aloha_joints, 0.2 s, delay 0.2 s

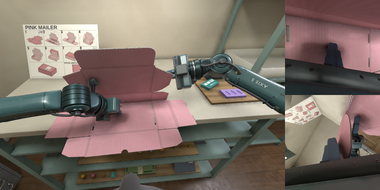R joints 65 54 -58 105 -56 44 -93, 499 -86 1008, 24 92 -30, -71 -5 -71, 0. L joints 83 44 -88 124 -125 66 -99, 459 65 878, 51 -34 -79, -19 -94 28, 0. Torso joints 297. Base. Camera 114 -7 1237, 78 -7 -62, -8 -100 0
[1.445, 0.762, -1.539, 2.171, -2.185, 1.146, -1.735, 0.00, 1.135, 0.951, -1.015, 1.830, -0.985, 0.761, -1.629, 0.00, 0.297, 0.000, 0.000, 0.000]

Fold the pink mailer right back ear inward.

[1.438, 0.749, -1.546, 2.149, -2.159, 1.143, -1.743, 0.00, 1.190, 0.682, -1.008, 1.333, -0.943, 0.943, -1.852, 0.00, 0.296, 0.000, 0.000, 0.000]
